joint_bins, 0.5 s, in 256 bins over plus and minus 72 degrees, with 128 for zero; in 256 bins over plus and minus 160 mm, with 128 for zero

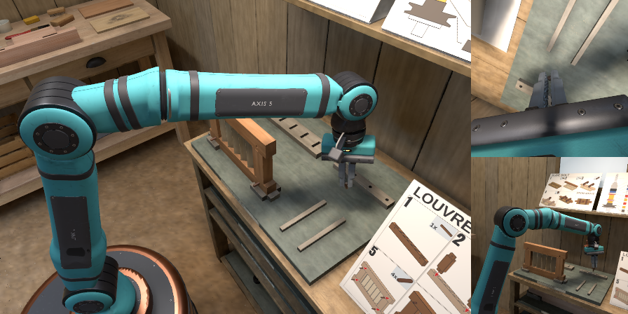R joints 22 12 90 -10 76 -60, 714 -309 142, -3 -17 -98, -64 76 -11, 7. Base. Camera 246 -649 771, 33 64 -70, 84 -54 -9

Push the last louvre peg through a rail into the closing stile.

138 96 162 164 99 138 10 128 128 128
